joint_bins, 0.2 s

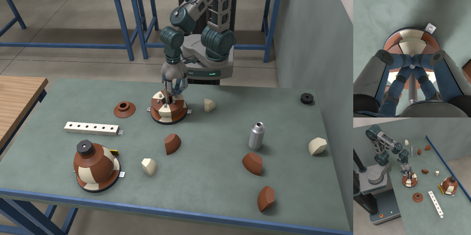R joints -44 85 -9 136 0 50 -26, 376 -55 963, 4 -3 -100, 97 -26 5, 7, tips 0 -13 157, 12 0 158, 0 13 157, -13 0 157. Torso joints 592. Base. Camera 1253 166 1785, -65 -17 -74, -16 98 -9

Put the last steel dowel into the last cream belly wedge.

128 128 130 130 128 124 128 0 128 128 128 128 128 128 128 128 128 128 128 128 128 128 128 128
